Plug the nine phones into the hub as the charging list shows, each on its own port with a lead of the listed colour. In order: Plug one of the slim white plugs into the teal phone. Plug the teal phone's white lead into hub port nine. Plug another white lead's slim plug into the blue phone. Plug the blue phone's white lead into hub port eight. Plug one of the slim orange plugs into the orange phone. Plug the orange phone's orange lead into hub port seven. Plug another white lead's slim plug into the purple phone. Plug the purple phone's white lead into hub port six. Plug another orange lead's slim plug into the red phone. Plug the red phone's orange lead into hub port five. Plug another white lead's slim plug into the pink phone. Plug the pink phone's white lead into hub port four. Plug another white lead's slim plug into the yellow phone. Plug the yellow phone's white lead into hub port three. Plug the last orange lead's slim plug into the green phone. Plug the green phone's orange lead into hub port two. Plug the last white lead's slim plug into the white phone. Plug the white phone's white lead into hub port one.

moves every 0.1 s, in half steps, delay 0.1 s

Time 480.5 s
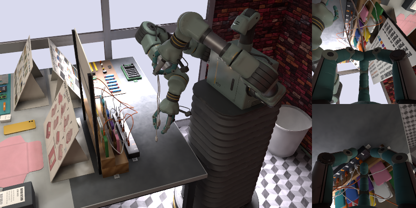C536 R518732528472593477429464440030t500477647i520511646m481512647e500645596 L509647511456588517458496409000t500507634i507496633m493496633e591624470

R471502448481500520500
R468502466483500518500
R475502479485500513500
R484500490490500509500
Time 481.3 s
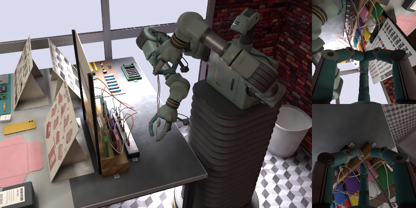C536 R512732518461586467434449445030t500477647i520511646m481512647e502649589 L509647511456588517458496409000t500507634i507496633m493496633e591624470

hold
R499498504
R497498509
R495498512
R495498512
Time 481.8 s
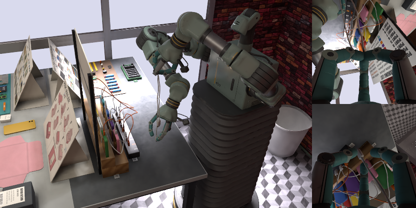C536 R512733519461586467434449445030t500477647i520511646m481512647e501649590 L509647511456588517458496409000t500507634i507496633m493496633e591624470

R497496509
hold
hold
Rt500504500i497498500m504498500
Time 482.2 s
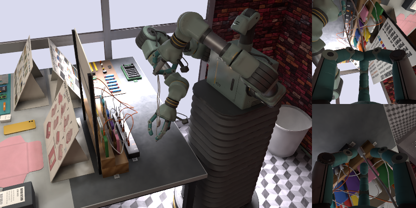C536 R511732520461586467434449445030t500477647i520511646m481512647e501649591 L509647511456588517458496409000t500507634i507496633m493496633e591624470

Rt500505500i496498500m504497500
Rt500505500i496498500m504497500
R501498502t500505500i496498500m505497500
Rt500505500i496498500m505497500
Rt500505500i496498500m505497500
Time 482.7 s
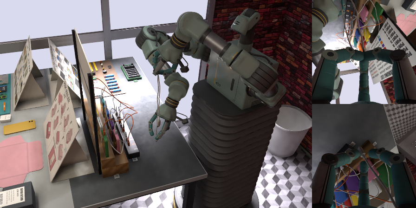C536 R511732520461586467434449445019t500483647i516509646m485509647e501649591 L509647511456588517458496409000t500507634i507496633m493496633e591624470

Rt500505500i496498500m505497500
Rt500505500i496497500m505497500
Rt500505500i496497500m505497500
Rt500505500i496497500m505497500
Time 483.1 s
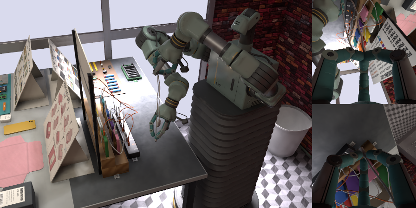C536 R511732519461586467434449445007t500489647i511507647m491505647e501649591 L509647511456588517458496409000t500507634i507496633m493496633e591624470

Rt500502499i499500499m502499499
Rt500505498i493497497m507496496
Rt500506497i492496496m509495495
hold
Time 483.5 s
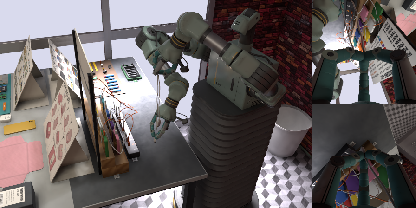C536 R511732519461586467434449445003t500492647i510505647m493504647e501649591 L509647511456588517458496409000t500507634i507496633m493496633e591624470

hold
R497492505t500506497i491495495m509495495 L501502502501496497500i489507491
R491486511501502497500t500507496i488494494m511494493 L499506503505490496500t500492494i490506492m511506492
R475472522501506497500t500508496m512494493 L494516502510482493500m510506492
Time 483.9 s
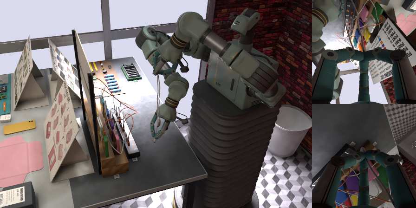C536 R511732520461586467434449445001t500493646i510505647m493503647e501649591 L509647511456588517458496409000t500507634i507496633m493496633e591624470

R461460531503510495500 L490524501515472489500t500493495i491506493m510505493
R443442545503514495500 L485536500520462483500i492505493m509505493
R429428555504516492500 L483544499525452480500
R416416566506518492500e492464595 L481550500529448479500i492505494
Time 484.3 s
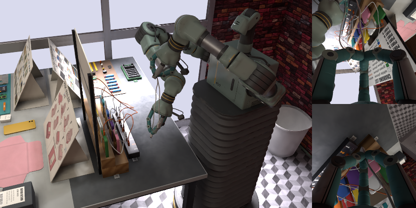C536 R504726525461587470430451448000t500494646i509505647m493503647e500643601 L507652511459590518474507404000t500507634i507496633m493496634e588626470

R407408571507520489500e495466598 L480552498531444478500
R398404569507524489500e500470588 L480554498533444477500
R390404557507524489500e504476566 L480554496533442477500m508505494
R378412533507526489500e503488529 L482554495532442475500
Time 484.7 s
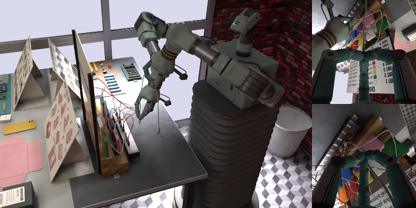C536 R491714534463590477423456454000t500494646i509505647m493503647e499639613 L504659511464591521501523403000t500507634i507496633m493496634e585630469

R370424505509526489500 L482554495532442475500
R367440476507524489500 L482552495533444477500t500494495
R373458455508522491500 L482552495531446478500
R386480449506518494500 L484546495528450481500
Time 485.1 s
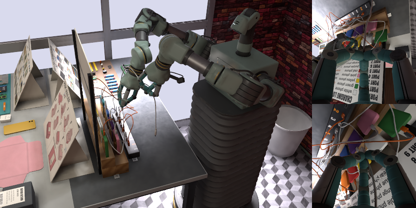C536 R471702537466593485414463464000t500494646i509505647m493503647e500637615 L501668510468591526535537414000t500507634i507496633m493496634e581636468

R399504452505514494500 L486540496524456482500
R422530463 L491528499519468486500
R443550478500506500500 L496520501514478490500
R467552489 L499510503507488496500
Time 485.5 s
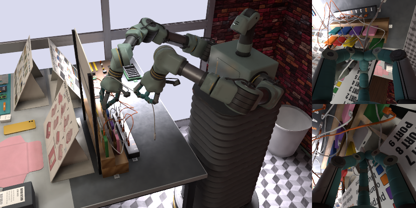C536 R453702528470595491410469470000t500494646i509505647m493503647e499646598 L498676509471590532560543433000t500507634i507496633m493496634e578643466

R484542496
R496524499
L503498503500498500500
hold
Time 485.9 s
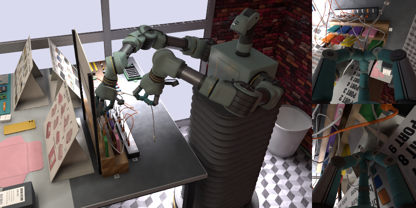C536 R449709527469595492410468471000t500494646i509505647m493503647e498650597 L498677509471590533563544436000t500507634i507496633m493496634e578643465

hold
hold
hold
hold
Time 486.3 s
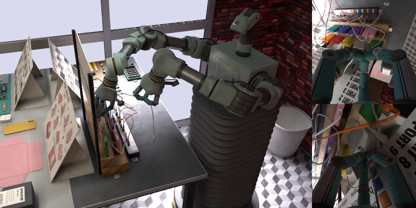C536 R449709527469595492410468471000t500494646i509505647m493503647e498650597 L498677509471590533563544436000t500507634i507496633m493496634e578643465

hold
R500500508
R498502513
R498504513
R500506508
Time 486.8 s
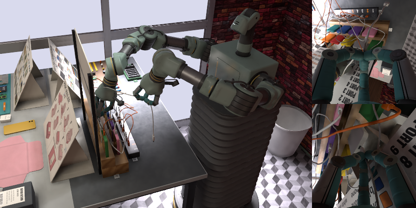C536 R449710528469595492410467472000t500494646i509505647m493503647e498650598 L498677509471590533563544436000t500507634i507496633m493496634e578643465

R502508506
R501510504
R501508504
R501508502
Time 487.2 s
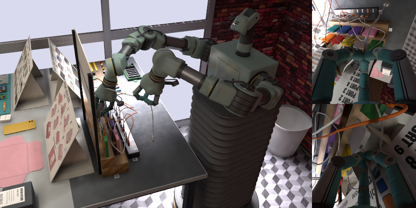C536 R449711529469595491410467471000t500494646i509505647m493503647e497651598 L498677509471590533563544436000t500507634i507496633m493496634e578643465

hold
hold
hold
R505510503
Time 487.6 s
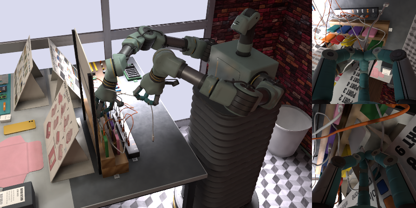C536 R448711529468594491410467472000t500494646i509505647m494503647e497652598 L498677509471590533563544436000t500507634i507496633m493496634e578643465

R508514504
R510518505
R508522506
R508524504
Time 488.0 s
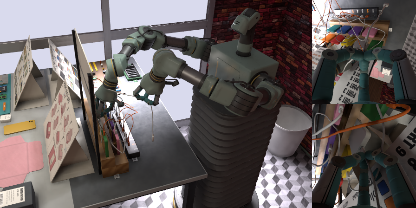C536 R449712529468594491410467472000t500494646i509505647m494504647e497651599 L498677509471590533563544436000t500507634i507496633m493496634e578643465

R506526505
hold
hold
hold
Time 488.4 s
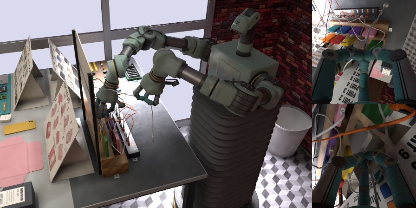C536 R450713529467594491410466472000t500495646i509506647m494504647e497652600 L498677509471590533563544436000t500507634i507496633m493496634e578643465

R503514503t500506497m511493493
R503510503t500500498i494496495m505496495
R503508503t500490500i504501498m495502498
R503504503t500483501i510505500m487507500
R503500503t500483502i511506501m486508501 L503496501
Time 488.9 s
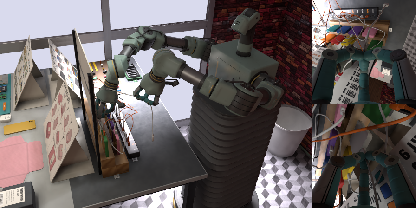C536 R450714529468594491410467472005t500490645i510507645m492505645e497652599 L497677509471590533563544436000t500507634i507496633m493496634e578643466

R506494505t500490501i511506502m488507501
R512490505t500497500i505503500m495503500
R521488508i501500500m499500500
R538486513
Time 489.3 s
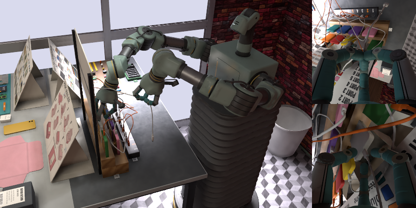C536 R450713529469595491410467471032t500477647i521512647m479512646e497651600 L498677509471590533563544436000t500507634i507496633m493496634e578643465

R551480518
R568478523500498500500
R580480528500496500500e507460537
R590484533498486501500e507460548
